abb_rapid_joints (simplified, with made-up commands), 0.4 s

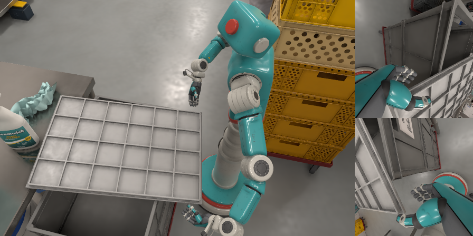R joints 42 57 -75 121 -90 35 -76, 227 -8 837, -29 96 -3, 32 6 -94, 41, tips 10 5 82, 14 56 83, 3 56 83, -8 57 80, -19 58 72. L joints 143 131 -130 48 132 -78 56, 160 465 840, 87 -48 12, -23 -18 96, 41, tips 10 -5 82, 14 -56 83, 3 -56 83, -8 -57 80, -19 -58 72. Torso joints 326. Camera 124 764 1772, 13 -58 -81, -97 -22 0
T_ROB_R: MoveAbsJ [42.1,56.5,-75.3,120.7,-90.0,35.3,-76.5], v10, fine, tool0;
T_ROB_R: g_MoveTo 41.1;
T_ROB_R: Set_thumb [10.0,5.2,82.4];
T_ROB_R: Set_index [13.8,56.2,83.0];
T_ROB_R: Set_middle [2.7,56.1,82.9];
T_ROB_R: Set_ring [-8.2,56.6,80.4];
T_ROB_R: Set_little [-18.6,58.1,72.4];
T_ROB_L: MoveAbsJ [143.0,131.2,-130.4,48.0,131.8,-78.1,55.9], v10, fine, tool0;
T_ROB_L: g_MoveTo 41.1;
T_ROB_L: Set_thumb [10.1,-5.2,82.5];
T_ROB_L: Set_index [13.8,-56.3,83.0];
T_ROB_L: Set_middle [2.7,-56.3,82.8];
T_ROB_L: Set_ring [-8.2,-56.6,80.4];
T_ROB_L: Set_little [-18.6,-58.1,72.4];
Set_torso [325.8];

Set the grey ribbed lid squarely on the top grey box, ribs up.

T_ROB_R: MoveAbsJ [41.9,46.5,-77.9,118.8,-104.8,35.1,-62.8], v150, fine, tool0;
T_ROB_R: g_MoveTo 36.9;
T_ROB_R: Set_thumb [10.0,8.2,82.4];
T_ROB_R: Set_index [13.8,52.2,83.0];
T_ROB_R: Set_middle [2.7,51.1,82.9];
T_ROB_R: Set_ring [-8.2,51.6,80.4];
T_ROB_R: Set_little [-18.6,55.1,72.4];
T_ROB_L: MoveAbsJ [155.9,128.4,-138.0,40.6,124.4,-84.3,50.1], v150, fine, tool0;
T_ROB_L: g_MoveTo 37.0;
T_ROB_L: Set_thumb [10.1,-8.2,82.5];
T_ROB_L: Set_index [13.8,-52.3,83.0];
T_ROB_L: Set_middle [2.7,-51.3,82.8];
T_ROB_L: Set_ring [-8.2,-51.6,80.4];
T_ROB_L: Set_little [-18.6,-55.1,72.4];
